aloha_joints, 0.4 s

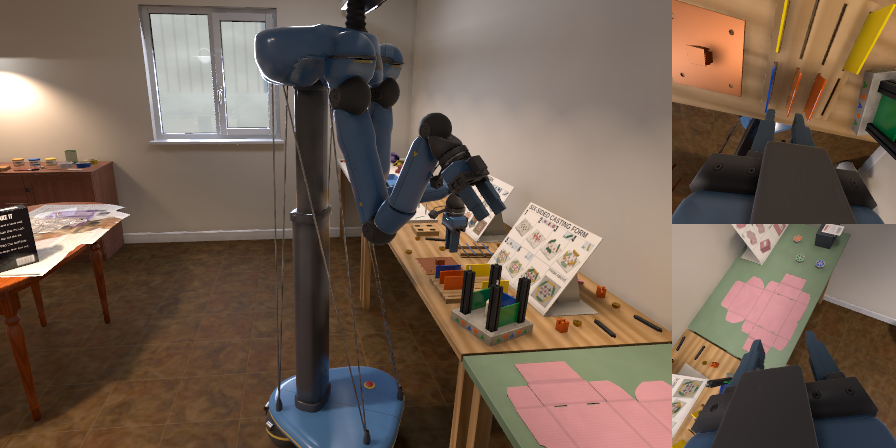R joints 30 15 142 0 -112 0, 463 -436 1257, 61 -35 -71, -50 -87 0, 60. L joints -18 -7 115 0 -108 45, 370 122 954, 0 -1 -100, 46 -89 1, 26. Torso joints 815. Base. Camera 429 -1400 1523, -29 90 -31, 95 31 1
[-0.306, -0.130, 2.013, 0.008, -1.880, 0.787, 0.28, 0.524, 0.255, 2.487, 0.004, -1.960, 0.004, 0.64, 0.815, 0.000, 0.000, 0.000]

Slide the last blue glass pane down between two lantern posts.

[-0.239, -0.195, 1.934, 0.000, -1.741, 0.666, 0.28, 0.524, 0.255, 2.486, 0.003, -1.959, 0.003, 0.64, 0.815, 0.000, 0.000, 0.000]
